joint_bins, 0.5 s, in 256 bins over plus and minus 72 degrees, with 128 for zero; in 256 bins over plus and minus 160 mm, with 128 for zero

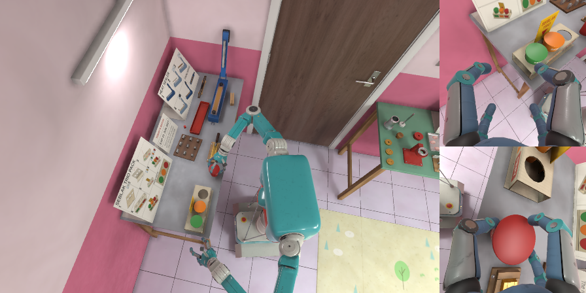R joints 24 71 -20 136 73 -63 98, 399 -235 67, 40 49 -77, 78 -63 0, 61, tips 0 -36 122, 39 0 123, 0 38 125, -98 0 106. L joints 82 91 -79 123 -78 32 -49, 480 241 158, 46 -58 -67, -25 -81 52, 90, tips 0 52 123, 51 0 123, 0 -52 123, -52 0 123. Torso joints 350. Base. Camera 398 407 1625, -2 -46 -89, -100 3 1

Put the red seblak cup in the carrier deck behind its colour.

139 129 130 129 136 121 133 92 128 131 128 128 128 128 128 128 128 128 128 128 128 128 128 128 128 128 128 183 128 128 128 128 128 128 128 128 128 128 128 128 128 128 128 128
